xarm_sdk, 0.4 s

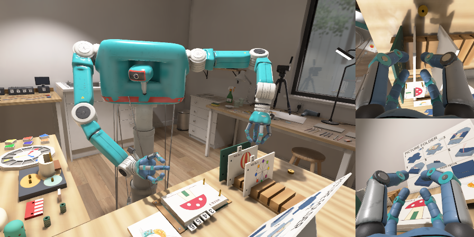R 494 48 118, 74 56 37, 49 -7 -87, 30, tips 0 -22 123, 21 0 123, 0 21 123, -21 0 123. L 390 468 162, 15 -10 -98, 36 93 -4, 30, tips 0 22 123, 21 0 123, 0 -22 123, -22 0 123. Base. Camera 1086 -28 477, -94 20 -29, 19 98 5
right.set_servo_cartesian([494.3, 48.4, 117.9, -66.7, -19.5, -60.7])
right.set_gripper_position(199)
right.move_thumb(0.0, -21.6, 123.2)
right.move_index(21.4, 0.0, 123.1)
right.move_middle(0.0, 21.4, 122.7)
right.move_ring(-21.4, 0.0, 123.0)
left.set_servo_cartesian([389.9, 468.2, 162.4, -177.8, 10.3, 159.5])
left.set_gripper_position(203)
left.move_thumb(0.0, 21.6, 122.9)
left.move_index(21.3, 0.0, 123.1)
left.move_middle(0.0, -22.0, 123.1)
left.move_ring(-22.0, 0.0, 123.5)
base.move(0.0, 0.0, 0.0)

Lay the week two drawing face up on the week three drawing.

right.set_servo_cartesian([473.2, 32.1, 157.8, -31.6, -49.1, -90.3])
right.set_gripper_position(197)
right.move_thumb(0.0, -21.4, 122.7)
right.move_index(21.5, 0.0, 123.0)
right.move_middle(0.0, 21.5, 122.6)
right.move_ring(-21.6, 0.0, 123.0)
left.set_servo_cartesian([390.6, 467.6, 162.5, -177.7, 10.2, 159.5])
left.move_index(21.4, 0.0, 123.1)
left.move_middle(0.0, -22.1, 123.0)
left.move_ring(-22.1, 0.0, 123.5)
